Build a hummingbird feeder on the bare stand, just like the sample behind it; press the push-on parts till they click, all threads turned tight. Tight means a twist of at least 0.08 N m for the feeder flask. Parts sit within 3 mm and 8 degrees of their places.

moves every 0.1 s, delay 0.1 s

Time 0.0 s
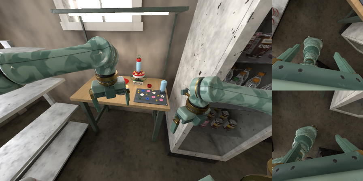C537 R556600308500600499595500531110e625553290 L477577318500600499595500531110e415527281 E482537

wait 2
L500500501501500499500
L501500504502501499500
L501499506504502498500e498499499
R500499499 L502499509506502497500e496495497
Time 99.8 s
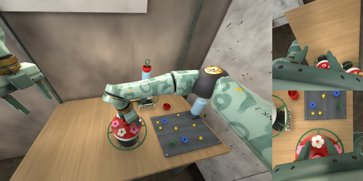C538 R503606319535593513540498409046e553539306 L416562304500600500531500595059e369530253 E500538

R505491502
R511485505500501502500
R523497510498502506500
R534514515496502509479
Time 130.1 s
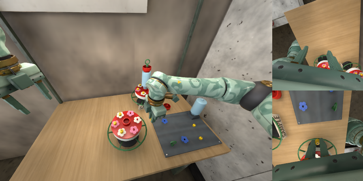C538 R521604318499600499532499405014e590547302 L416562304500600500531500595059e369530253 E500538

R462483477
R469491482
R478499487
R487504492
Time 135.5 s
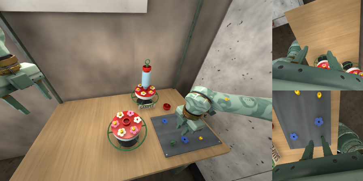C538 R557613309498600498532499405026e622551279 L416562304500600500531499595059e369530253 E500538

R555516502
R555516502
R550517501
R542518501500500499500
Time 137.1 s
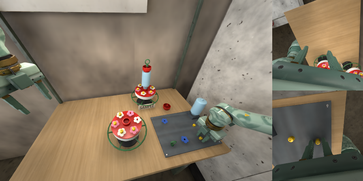C538 R593637311499600498532499405026e634555259 L416562304500600500531500595059e369530253 E500538

hold
R500500500500500500474
hold
hold
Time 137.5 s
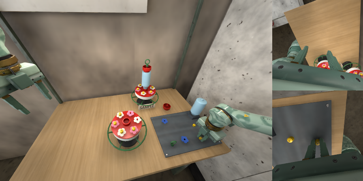C538 R593638311499600498532499405014e634555259 L416562304500600500531499595059e369530253 E500538

hold
R499497500
R496487500
R491476501
R477473504
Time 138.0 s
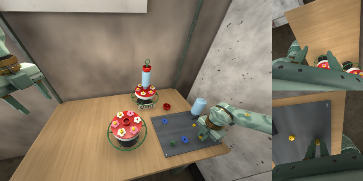C538 R592634311499600499532499405014e634555259 L416562304500600500531500595059e369530253 E500538

R463475507
R454477510
R451479510
R450481510
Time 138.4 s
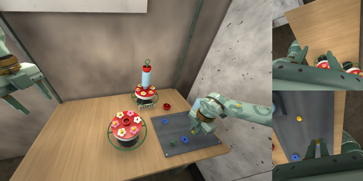C538 R576624314499600498532499405014e630553267 L416562304500600500531500595059e369530253 E500538

R449481510
R449481509
R449481509
R449481510
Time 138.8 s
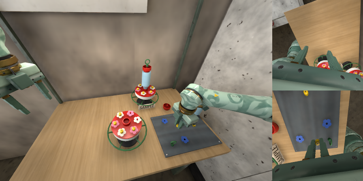C538 R554616318499600498532498405014e619553282 L416562304500600500531500595059e369530253 E500538

R449481510501500501500
R450481510
R450480509
R449480509
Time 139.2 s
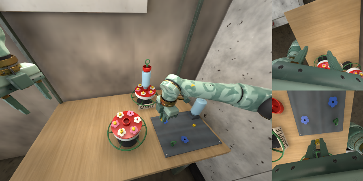C538 R533608322499600498532499405014e603550296 L416562304500600500531500595059e369530253 E500538

R449481509
R450481510
R451482509
R455484508
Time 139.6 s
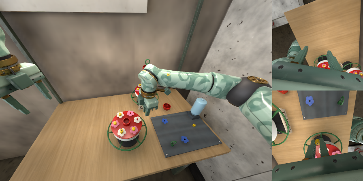C538 R511600326499600498532498405014e583546304 L416562304500600500531500595059e369530253 E500538

R460487508501500500500
R470496506
R481504504
R491505502
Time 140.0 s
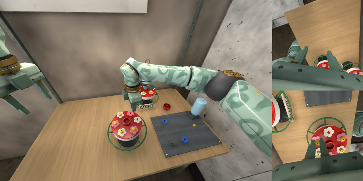C538 R496597329500600498532498405014e566542307 L416562304500600500531500595059e370530253 E500538

hold
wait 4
R501500500
hold
R501500499
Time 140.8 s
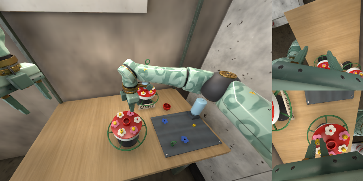C538 R495598329499600498532499405014e563543307 L416562304500600500531500595059e369530253 E500538

hold
hold
R496503499
R493507499
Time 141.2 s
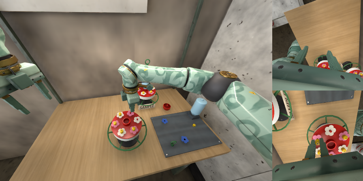C538 R495598329499600498532499405014e564543307 L416562304500600500531500595059e369530253 E500538

R494509499
R498508499
R501507499501500501500
R502506500
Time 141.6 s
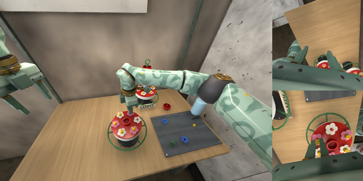C538 R493601329499600498532499405014e562545307 L416562304500600500531500595059e369530253 E500538

R501506500
R500505500
hold
R500501500
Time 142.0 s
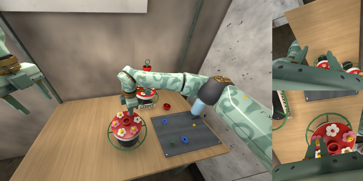C538 R493604329498600499532500405014e562547307 L416562304500600500531499595059e369530253 E500538

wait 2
R500503500
R500506500
R501509501
R501511501499500499500
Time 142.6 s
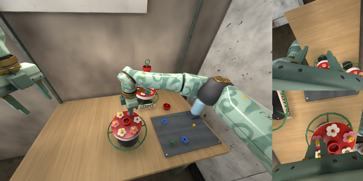C538 R493604329498600499532500405014e562547307 L416562304500600501531499595059e369530254 E500538

hold
hold
R501507501
R501503500
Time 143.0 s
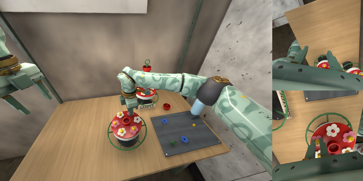C538 R493605330499600498532499405014e562547308 L416562304500600501531499595059e369530254 E500538

R501500500
R501497500
R500497500501500500500
hold
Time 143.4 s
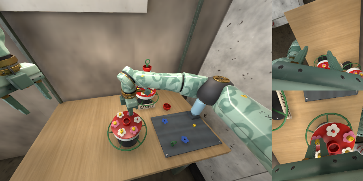C538 R493604329499600498532498405014e562547307 L416562304500600500531500595059e369530253 E500538

hold
hold
R501498500500500500510
R501497500500500500509
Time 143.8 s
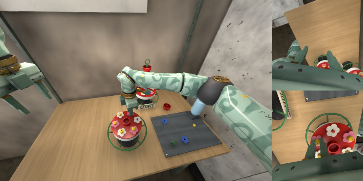C538 R493604329499600499532499405015e562547307 L416562304500600500531499595059e369530253 E500538

R505489499
R512483499
R528489499501498499500
R542500500502495497500e537499496
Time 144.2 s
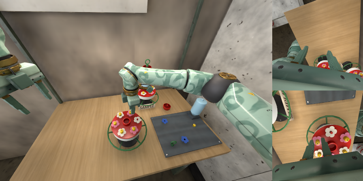C538 R497600329499600499532499405023e564544307 L416562304500600500531499595059e370530253 E500538

R551509500502494496500
R553513500501494496503
R554514500501494496500
R553514500502494496500
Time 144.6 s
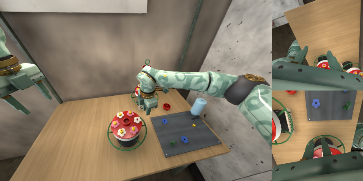C538 R518604330504600502540501408026e581544305 L416563304500600500531500595059e369530253 E500538

R553513500502495496500
R553513500501495496500
R554514500501494495500
R553514500502494495500
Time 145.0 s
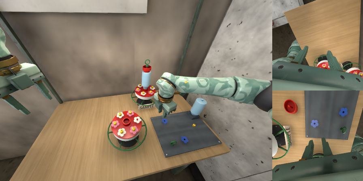C538 R540610330508599506547501412026e598544298 L416563304500600500531499595059e369530253 E500538

R553513500502494496500e533505477
R553513500502494496500
R553514500502495496500
R553514500502495496500
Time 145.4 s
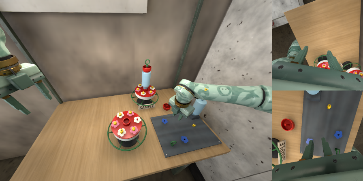C538 R562616331513599510555501417026e613546289 L416563304500600500531499595059e369530253 E500538

R553514500502494496500
R551514500502494496500
R546515500502495496500
R539516500501496496500
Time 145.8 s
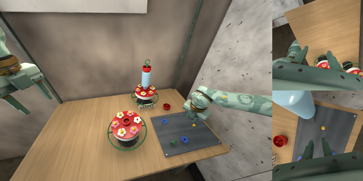C538 R584622331517597515562501422026e624547277 L416563304500600500531499595059e369530253 E500538

R525518500501497497500
R512519500
R504513499
R501504500
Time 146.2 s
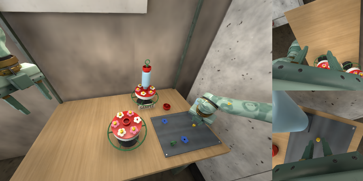C538 R593629331519597516565500424026e627550272 L416563304500600500531499595059e369530253 E500538

hold
hold
R500500499500499500500
hold
R500504499
